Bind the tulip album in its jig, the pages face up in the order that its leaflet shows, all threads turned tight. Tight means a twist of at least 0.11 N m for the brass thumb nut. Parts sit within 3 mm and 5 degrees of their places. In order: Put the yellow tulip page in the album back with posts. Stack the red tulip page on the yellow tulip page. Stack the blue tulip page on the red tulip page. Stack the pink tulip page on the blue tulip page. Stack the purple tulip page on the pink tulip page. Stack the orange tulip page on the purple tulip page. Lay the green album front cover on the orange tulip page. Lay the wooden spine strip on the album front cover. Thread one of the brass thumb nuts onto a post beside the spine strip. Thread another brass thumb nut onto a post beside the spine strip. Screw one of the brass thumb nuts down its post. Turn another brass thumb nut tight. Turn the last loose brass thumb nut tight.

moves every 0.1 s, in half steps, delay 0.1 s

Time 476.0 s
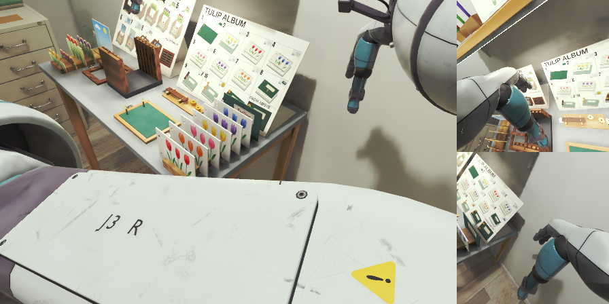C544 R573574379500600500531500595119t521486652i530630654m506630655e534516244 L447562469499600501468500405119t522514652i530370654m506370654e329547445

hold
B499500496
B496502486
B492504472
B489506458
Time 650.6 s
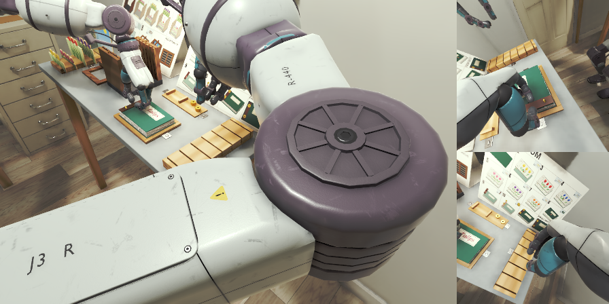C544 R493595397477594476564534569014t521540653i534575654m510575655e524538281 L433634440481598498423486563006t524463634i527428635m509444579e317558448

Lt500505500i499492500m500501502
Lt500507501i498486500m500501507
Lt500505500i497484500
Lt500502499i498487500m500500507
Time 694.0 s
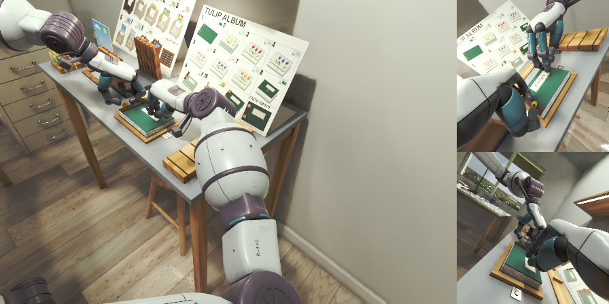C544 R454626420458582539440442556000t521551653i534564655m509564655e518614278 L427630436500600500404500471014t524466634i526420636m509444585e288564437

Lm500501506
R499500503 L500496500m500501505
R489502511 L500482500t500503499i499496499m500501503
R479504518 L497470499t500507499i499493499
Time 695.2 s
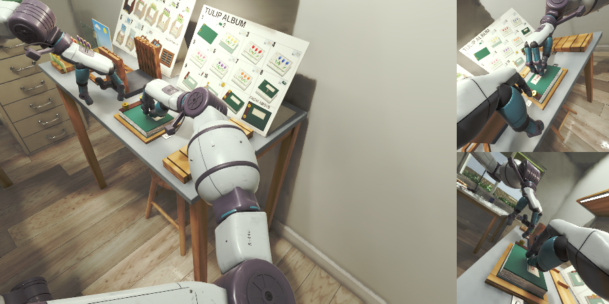C544 R448629425458582539440442556000t521551653i534564655m509564655e516616283 L411623431500600501404500472046t523487653i522397654m509446592e271569426

L481498495
Lt499502500
hold
hold
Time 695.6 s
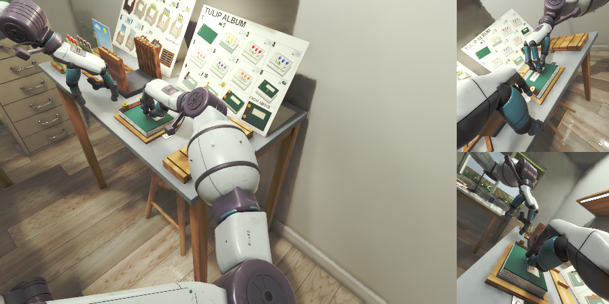C544 R449629425458582540440442556000t521551653i534564655m509564655e516616283 L408622430500600500404500472048t522489653i522396654m509446592e268570424

hold
hold
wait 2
R500504500
R500508500
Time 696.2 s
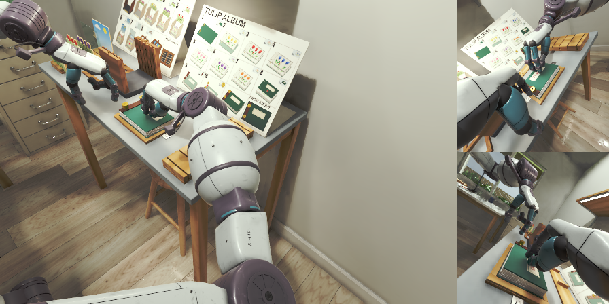C544 R449629425458582540440442556000t521551653i534564655m509564655e516616283 L408622430500600500404500472048t522489653i522396654m509446592e268570424

R500512500
R500514500t500505499i499497499m499497499
R498514501t500506498i499496498m499496498
Rt500505499
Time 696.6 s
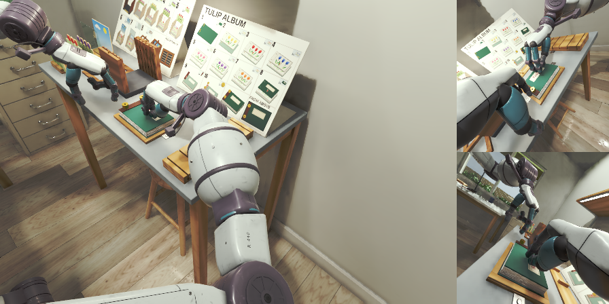C544 R449630425458582540440442556000t522555652i534565655m509565655e515617283 L408622430500600500404500472048t522489653i522396654m509446592e268570424

R498512501t500503499m500496498
R498514501t501504499
Rt500503499
Rt501502499i499496499m499496498
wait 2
Rt501503498i498495498
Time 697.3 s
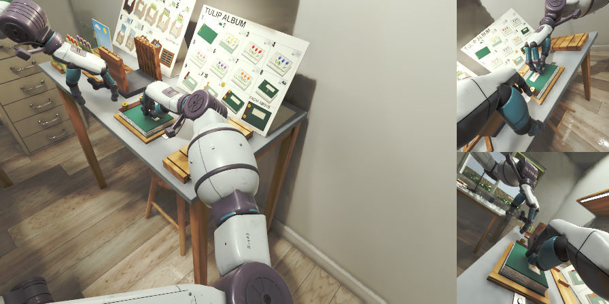C544 R449630425458582540440442556000t522556651i535566655m509566655e515617283 L408622430500600500404500472048t522489653i522396654m509446592e268570424

R498514501 L501506502
Ri499495498 L499518503
Ri499496499 L499524503
Rm499497499 L500522504
R498514501 L513516514
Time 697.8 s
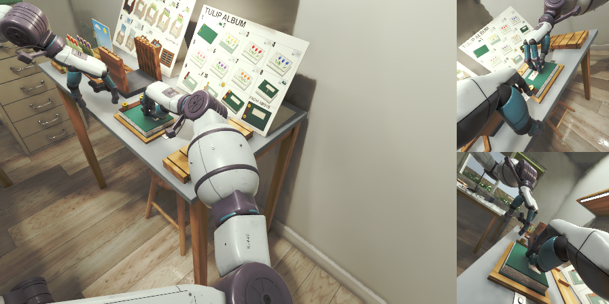C544 R449630425458582540440442556000t522556650i535566655m508566655e515617283 L408626430500600500404500472048t522489653i522396654m509446592e268570424

Rt501502499 L535508531
R499514503i499496498 L546502526
Rt501501500 L540502502
Rt501500500 L527502482i500496500
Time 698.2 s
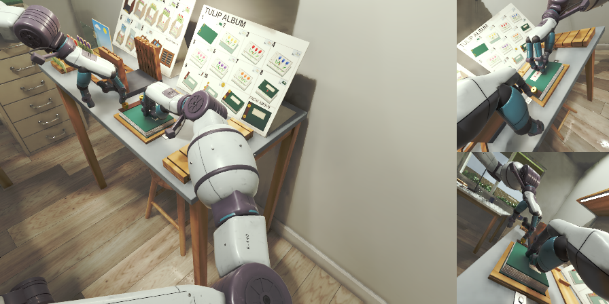C544 R449631425458582540440442556000t522558650i535566655m508566655e515617283 L415627435500600500404500471047t522489653i521398654m509446592e276567430

R496512502i499496499 L516500471
R498514501 L506500469
Ri499496499 L494500470i503504501
R498512501 L477500473i503507501
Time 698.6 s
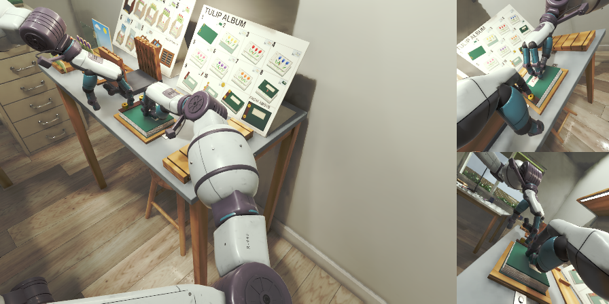C544 R449631425458581540440442556000t522559649i535567656m508566655e515618283 L418627430500600501404500471052t522489653i520389654m509446592e278567431

Rt500497501i499496499 L462502477i502509501
R498512501t500498501i499495499 L456502499i500512500
R498514501i499495498m500496498 L460502534i499509500e460518467
Rt500499501i498494498 L487502551i499500500
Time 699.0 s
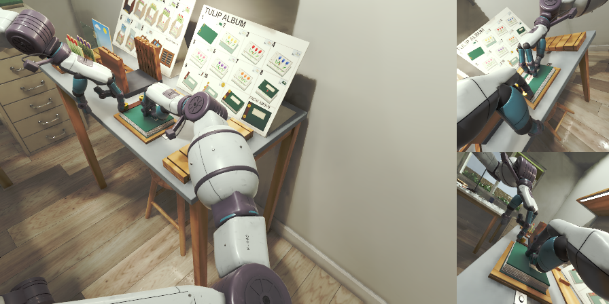C544 R449631425458581540440442556000t522559649i535567656m508566655e515618283 L410627427500600501404500472047t522489653i523398655m509446592e270570425

Ri498495498 L523502544i499497500
Rt500497502 L543502523
R499516503t500498502m501496498 L540502496
L526502480
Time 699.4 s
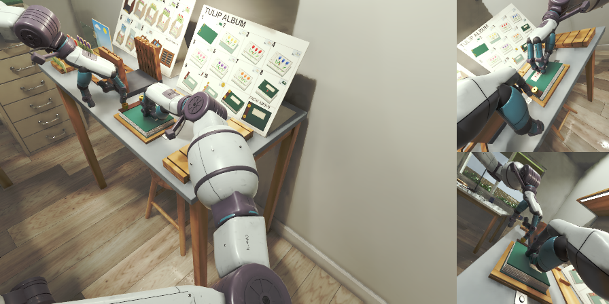C544 R449631425458581540441442556000t522560649i535567656m508566655e515618283 L415627435500600500404500472048t522489653i521396655m509446592e276568430

L515502474
Rt500497502 L503502472
Rt500498502i497493498m500494498 L493500473
R496514502t499497502i498494498m500495498 L477502473i502507501
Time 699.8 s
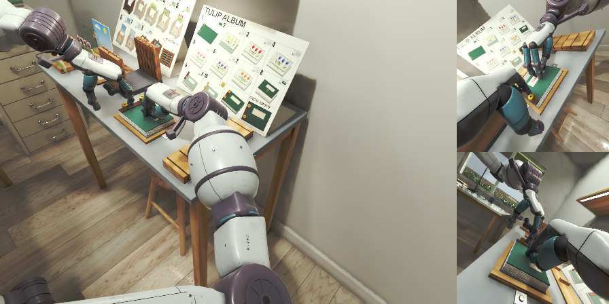C544 R449631425458581540441442556000t523561649i535568656m509567655e515618283 L418627430500600501404500471051t522489653i520389654m509446592e278568431

L463502475i501510501
Rt499495502 L456502499i500512501
Rt499496502 L459502537i500509500
Rt500497501i498493497 L485504552i499500500
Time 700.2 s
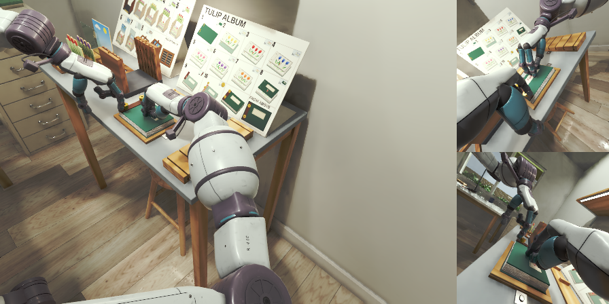C544 R449631425458581540441442556000t522561650i535568656m509567656e515618283 L410627427500600501404500472047t522489653i522398655m509446592e270569425

L523504544i499497499
L543502523i499496500
Rt500499501i497492498m499493497 L540502496
Rt499497502i497493498m499494497 L526500480
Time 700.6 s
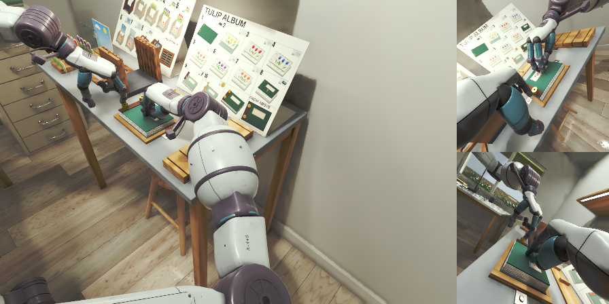C544 R449631425458581540441442556000t523561649i535568655m509567656e515618283 L415627435500600500404500472048t522489653i521396655m509446592e276568430

L513500475i501500500
Rt499495502i498493498m500495498 L503502472
L494502472i502505500
L479502472i503508500
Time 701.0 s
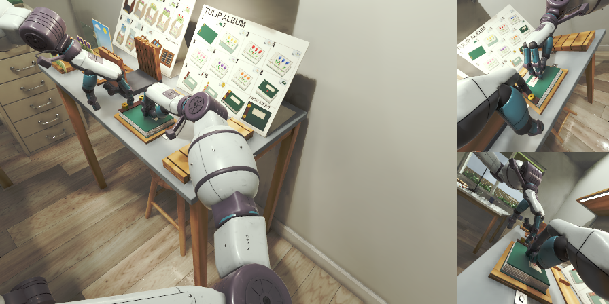C544 R449631425458581540441442556000t522562650i535569656m509567656e515618283 L418627430500600501404500471051t522489653i520389654m509446592e278568431

L463504475i502510500
L455504497i501511500
Re496504502 L459502537i499506500e460518467
L485502552i499499500
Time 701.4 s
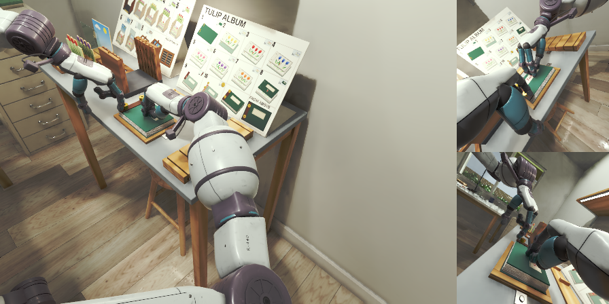C544 R449631425458581540441442556000t522561650i535568656m509567656e515618283 L410627427500600501404500472047t522489653i523398654m509446592e270570425

Rt500495501i499494498m499496498 L521504550i499497500
L541506524
Rt501496501 L540502496
L527500482
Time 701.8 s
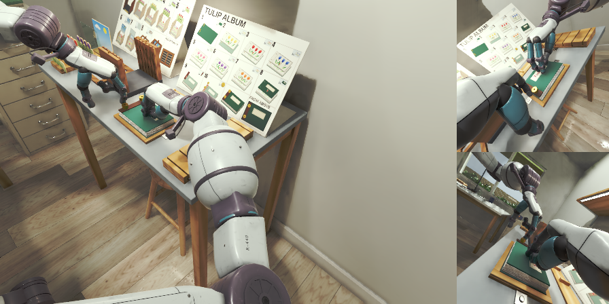C544 R449631425458581540441442556000t522561649i535567656m508567656e515618283 L415628434500600500404500472048t522489653i521396654m509446592e276568430

Rt500497502m500496498 L515500474i501499501
L504500470
Ri498494498m500495498 L494502470i502505501
L480502474i502508501
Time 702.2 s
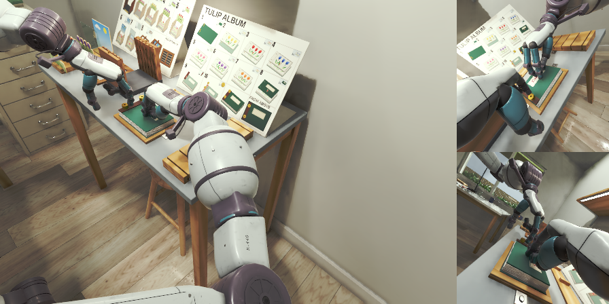C544 R449631425458581540441442556000t522561649i536568656m508567656e515618283 L418627430500600501404500471052t522489653i520389654m509446592e278567431

L464504476i502510501
L456504499i500511500
L459504535i499509500
Rt500497502 L485502552i499500499
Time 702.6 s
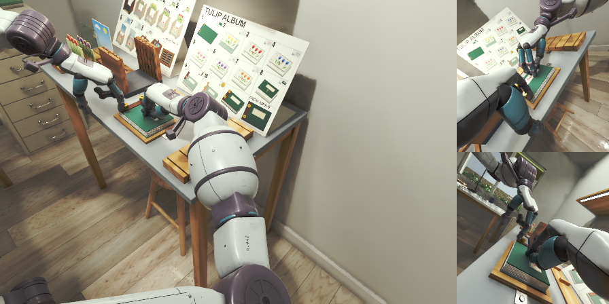C544 R449631425458581540441442556000t522561650i535568656m508567656e515618283 L411627427500600501404500472047t522489653i522398655m509446592e270570425

Rt500496502 L523502544i499497500
Rm500495498 L543502523
Rt500495502i498494498m500496498 L538502497
Rt500497501m500495497 L524502481i500499500
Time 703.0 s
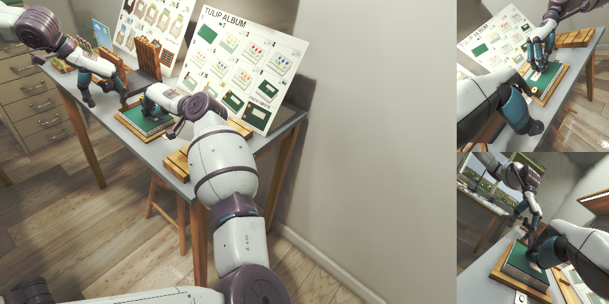C544 R449631425458581540441442556000t522561650i535568656m508567656e515618283 L415628435500600500404500472048t522489653i521396655m509446592e276568430

L515502474
Rt499494502m500496498 L505502472i502502500
Rt499495502m500495498 L494500470
R496512502t499497502 L479500472i503507500
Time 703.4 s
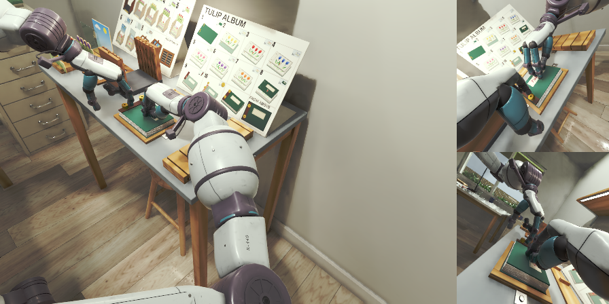C544 R449631425458581540441442556000t522561650i535568656m509567656e515618283 L418627430500600501404500471051t522489653i520389654m509446592e278567431

L463502475i502510500
R499514503 L456504499i500511500
Rt499493502i498494498m500496498e496504502 L461502536e460518467
R497514503 L474502546i499499500
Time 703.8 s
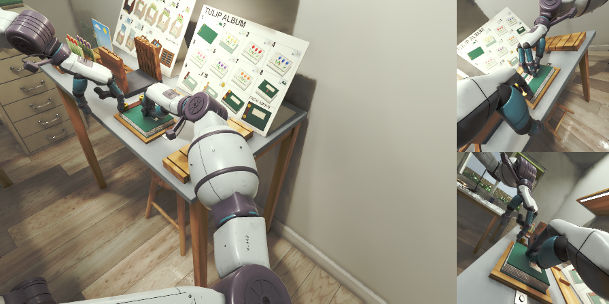C544 R449631425458581540441442556000t522562650i535568656m509567656e515618283 L410627427500600501404500472047t522489653i523398654m509446592e270570425

L488502529
Rt500496501i498493497m500495497 Li499497500
Rt500497501m500494497
Rt500499501i497492497m499493497
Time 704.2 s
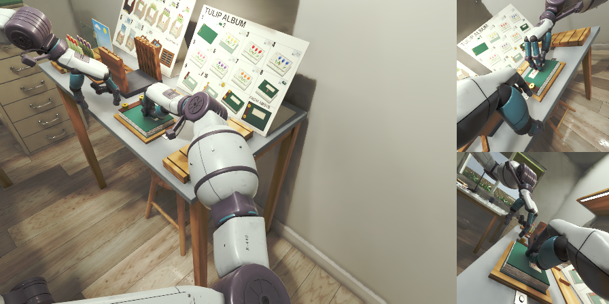C544 R449631425458581540441442556000t522561649i535568656m509567656e515618283 L408628432500600500404500472048t522489653i522396654m509446592e268571424

Rt499497502i498494498m499495498
R498514501
Ri498493498 L502502504
hold
hold
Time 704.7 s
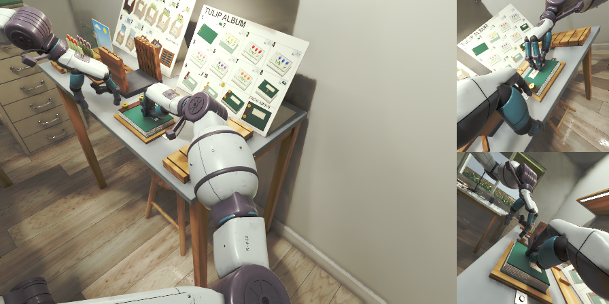C544 R449631425458581540441442556000t522562650i535568656m509567656e515618283 L408628432500600500404500472048t522489653i521396654m509446592e269571424

hold
L523502514
L543502523
Rt500494502i498494498 L545504509
R499516503t500496501i498493497 L534502488
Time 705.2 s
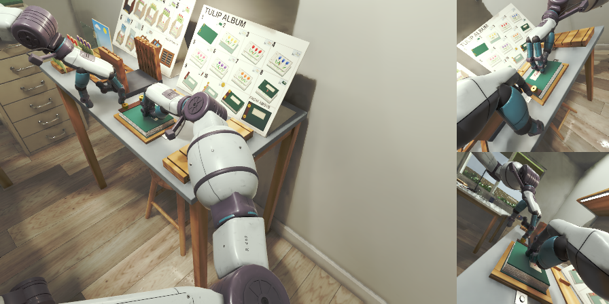C544 R449631425458581540441442556000t522562650i535568656m509567656e515618283 L414628435500600500404500472048t522489653i521396654m509446592e275568429

L518500477
R497514503i498493498 L509500475i501500501
Rt500497502 L499502472i502503501
L488502472i503506501
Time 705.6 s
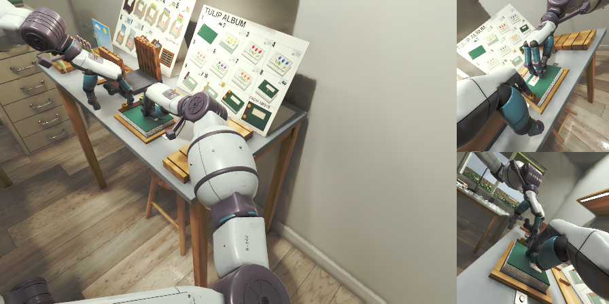C544 R449631425458581540441442555000t522561649i535568656m509567656e515619283 L418627430500600501404500471051t522489653i520390654m509446592e278567431

L469504474i502509501
L456504484i501511501
L457504516i500511500
L471502549i499503500
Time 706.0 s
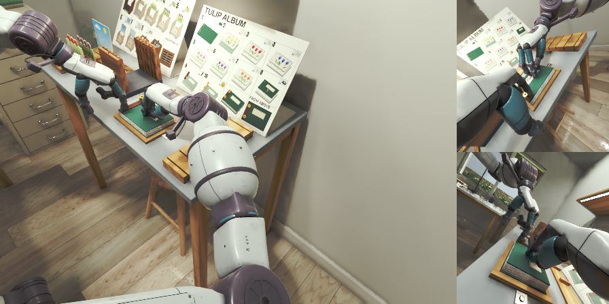C544 R449631425458581540441442555000t522562650i535568656m509567656e515619283 L412628426500600501404500472047t522489653i523397655m509446592e271569426

R499514503t499493502i498494498m500496498 L505502552i499498499
Rt500494502 L535504535i499496500
R499516503t500495502m500495498 L543502508
Rt500497501i498493497m500494497 L534502488
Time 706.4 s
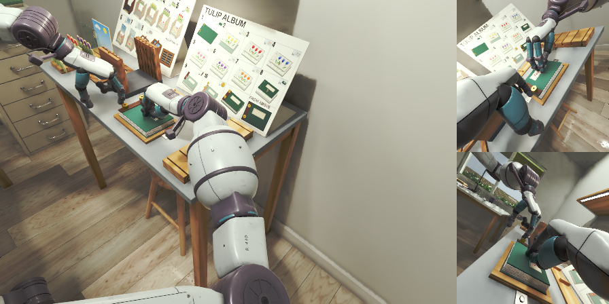C544 R449631425458581540441442556000t522561650i535568656m509567656e515619283 L414628435500600500404500472048t522489653i522396655m509446592e275568429

L520500476
Rt499496502 L510502472
L499502472
L486502473i502506500
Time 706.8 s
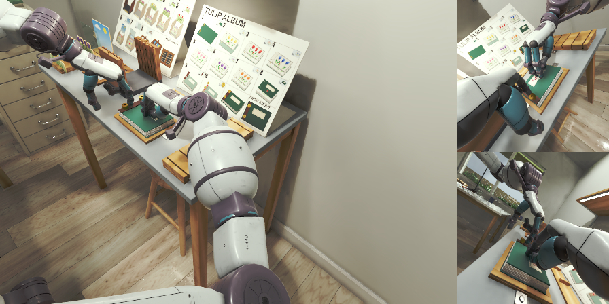C544 R449631425458581540441442555000t523562650i535568656m509567656e515619283 L418628430500600501404500471051t522489653i520390654m509446592e278567431

Rt499496502 L469500474i502508500
L458502483i501511500
L457502516i500512500
L470502548i499504500e469516474
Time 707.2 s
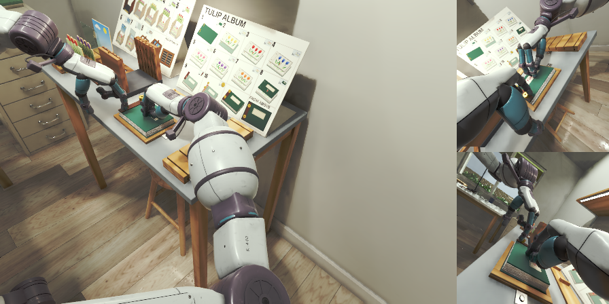C544 R449631425458581540441442555000t522562650i535569656m509568656e514619283 L412628426500600501404500472047t522489653i523397654m509446592e271569426

R499514503 L504502550i499498500
L535502535
L543502510i499497500
L534502488
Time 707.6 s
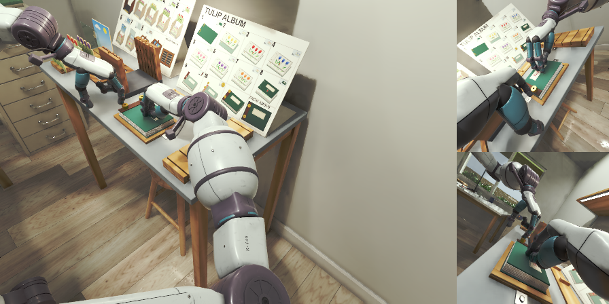C544 R449631425458581540441442556000t523562650i535569656m509568656e515619283 L414628435500600500404500472048t522489653i522397654m509446592e275568429

L520502476
L510502472
L499502472i502503501
L486502473i503506501
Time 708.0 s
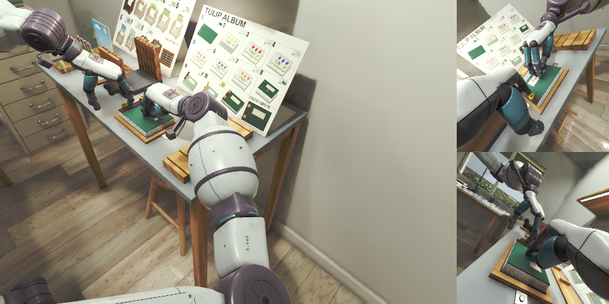C544 R449631425458581540441442556000t523562650i535569656m509568656e515619283 L418628430500600501404500471051t522489653i520390654m509446592e278568431

L469502474i502508501
L458502483i501511500
L457502516i499511500
L469502550i499503500
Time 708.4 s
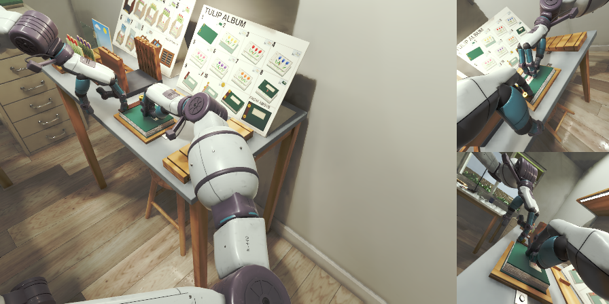C544 R449631425458581540441442555000t522562650i535569656m509567656e515619283 L412628426500600501404500472047t522489653i523397655m509446592e271569426

L501502563i499498500
L532502560i499496500
R499516503e498496501 L551500554
L557498547
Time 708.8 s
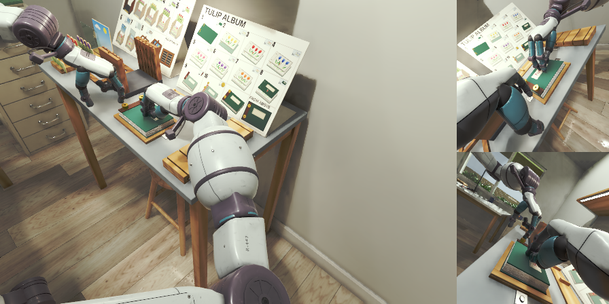C544 R449631425458581540441442556000t522562650i535569656m509568656e515618283 L414628439500600500404500472048t522489653i521396655m509446592e276568430

L556500539e555480537
Re497502499 L552502530e550480531
L543500510e541484524
L534500488e529492518
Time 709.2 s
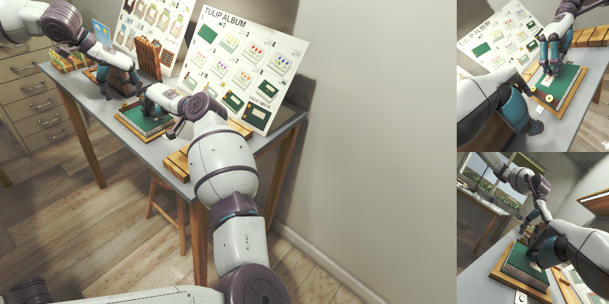C544 R449631425458581540441442556000t523562650i535569656m509568656e515618283 L425627446500600500404500472047t522489653i521397655m509446592e287564437

L521502473e517494510
R496514502 L510502472i502501500e506496504
L497502473
L486502473i502505500
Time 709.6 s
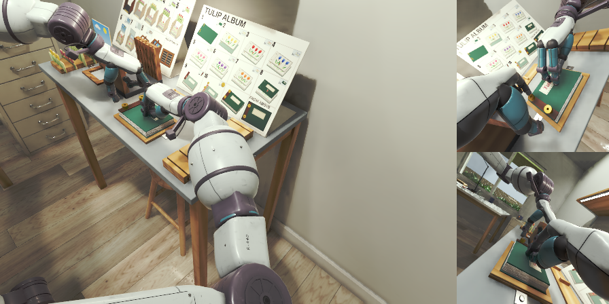C544 R449631425458581540441442555000t523562650i535569656m509567656e515618283 L429627442500600501404500471050t522489653i521391654m509446592e290563438

L471502473
L458502483i501508500
L456502514
L470502546i500502500
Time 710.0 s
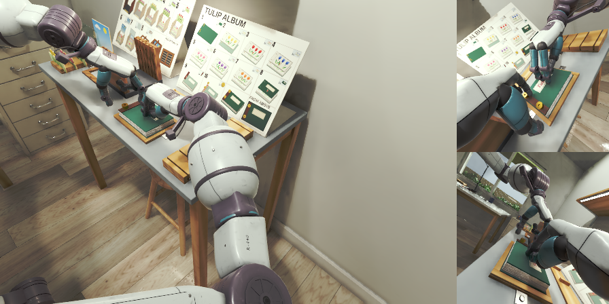C544 R449631425458581540441442555000t523562650i535569656m509567656e515618283 L423627438500600501404500472047t522489653i523397654m509446592e282565434

R499514503 L506504550i499499500
L535504535i499498500
R499516503 L543502508
L534500488i500497500
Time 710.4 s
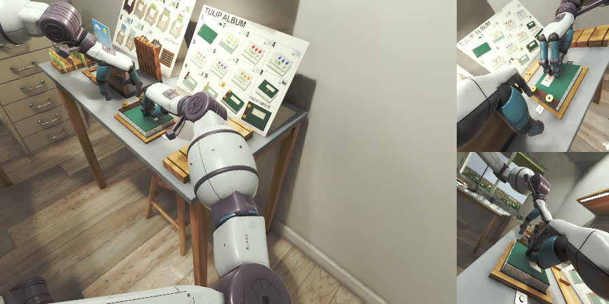C544 R449631425458581540441442556000t523562650i535569656m509567656e515618283 L425627446500600500404500472047t522489653i521398654m509446592e287564436

L522500475i500496500
L512502471i501499501
L500504470i502503501
L488504472i502505501
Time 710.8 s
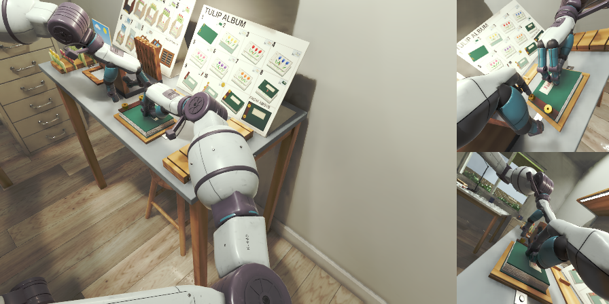C544 R449631425458581540441442555000t523562650i535569656m509567656e515618283 L429627442500600501404500471051t522489653i520390654m509446592e289564438

R498514501 L472502475i502507501
L459502485
L457502516i500507500
L469500544i499501499
